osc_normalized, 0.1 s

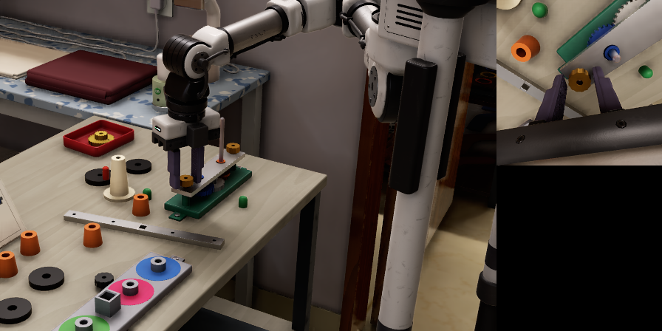R 584 138 67, 1 1 -100, -15 -99 -1, 34. Base. Camera -397 1015 716, 62 -66 -43, -71 -70 4

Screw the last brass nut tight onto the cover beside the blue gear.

[0.000, 0.000, 0.000, -0.001, 0.001, 0.309, 0.39, 0.000, 0.000, 0.000]
